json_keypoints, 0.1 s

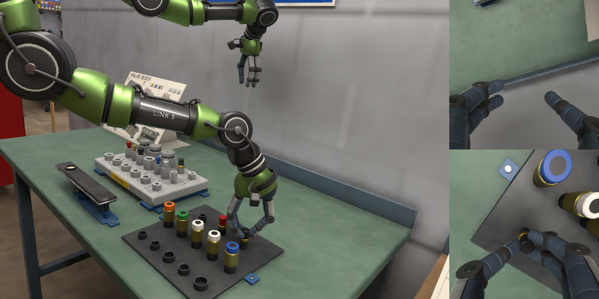R 624 -204 45, -5 2 -100, -97 24 5, 6, tips 0 -12 145, 12 14 147, -12 10 146. L 744 301 312, 0 0 -100, -17 99 0, 53, tips 0 36 146, 12 -34 147, -12 -34 147. Base. Camera 400 -798 440, 24 92 -32, 97 -23 9
{"right": {"points": [629.7, -206.3, 164.6, 637.0, -207.4, 44.2, 611.6, -201.1, 45.4], "thumb": [0.0, -11.5, 144.8], "index": [11.5, 13.5, 146.8], "middle": [-11.5, 9.9, 146.4]}, "left": {"points": [744.2, 301.6, 432.0, 738.1, 337.1, 311.9, 750.4, 265.2, 312.2], "thumb": [0.0, 35.7, 145.5], "index": [11.5, -34.0, 146.6], "middle": [-11.5, -34.5, 146.6]}, "base": [0.0, 0.0, 0.000]}

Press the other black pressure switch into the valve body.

{"right": {"points": [629.8, -204.2, 183.7, 634.1, -204.6, 63.3, 614.7, -199.8, 64.3], "thumb": [0.0, 3.0, 138.4], "index": [11.5, -0.5, 141.8], "middle": [-11.5, 0.2, 142.0]}, "left": {"points": [744.1, 301.5, 432.1, 738.0, 337.3, 312.0, 750.3, 264.8, 312.3], "thumb": [0.0, 36.6, 145.5], "middle": [-11.5, -35.4, 146.7]}, "base": [0.1, 0.0, 0.000]}
